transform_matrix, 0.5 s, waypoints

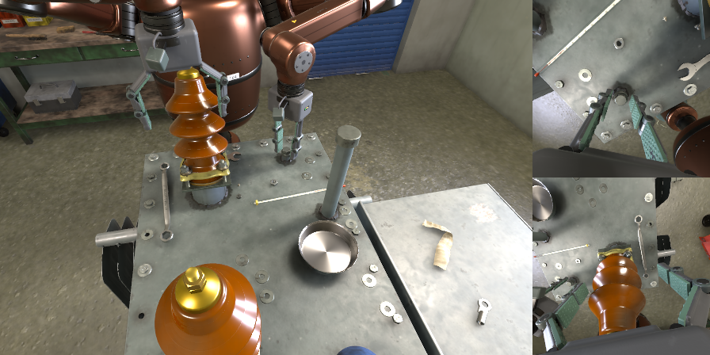R 576 -119 227, 0 0 -100, 0 -100 0, 138. L 523 129 39, 0 0 -100, -82 -58 0, 40. Camera 1102 -116 594, -65 21 -73, 30 95 1
right matrix: 1.000 0.001 -0.001 0.576 0.001 -1.000 -0.003 -0.119 -0.001 0.003 -1.000 0.227; gripper: 0.138
left matrix: 0.575 -0.818 -0.001 0.523 -0.818 -0.575 0.000 0.129 -0.001 0.000 -1.000 0.039; gripper: 0.040

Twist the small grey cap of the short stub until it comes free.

left matrix: -0.580 -0.815 0.003 0.522 -0.815 0.580 0.000 0.129 -0.001 -0.002 -1.000 0.039
